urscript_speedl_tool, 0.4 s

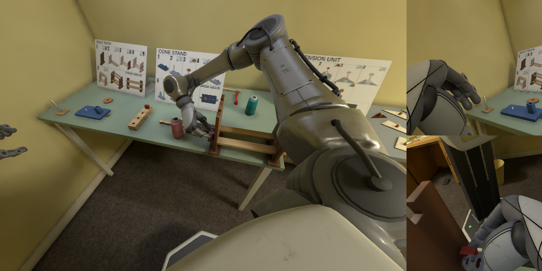R 29 416 400, 74 67 -4, -23 19 -96, 1, tips 17 38 134, 17 62 136, 7 49 68, -11 47 60. L -553 312 268, -7 73 68, 59 58 -56, 45, tips 14 -20 134, 25 -81 135, 7 -81 135, -11 -82 132. Base. Head -30 47. Camera 516, 0 73 68, 100 0 0

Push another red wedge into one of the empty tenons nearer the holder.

speedl(in_tool([-0.009, -0.018, 0.010, -0.25, 0.01, -0.26]), a=5) # right
rq_move(255) # right
set_thumb([0.000, -0.003, 0.000]) # right
set_index([0.000, 0.000, 0.000]) # right
set_middle([0.000, 0.000, 0.000]) # right
set_ring([0.000, 0.000, 0.000]) # right
speedl(in_tool([0.001, 0.000, 0.001, 0.00, 0.00, 0.00]), a=5) # left
rq_move(143) # left
set_thumb([0.000, 0.000, 0.000]) # left
set_index([0.000, 0.000, 0.000]) # left
set_middle([0.000, 0.000, 0.000]) # left
set_ring([0.000, 0.000, 0.000]) # left
set_base([0.000, 0.000, 0.000])
set_head([0.00, 0.00])
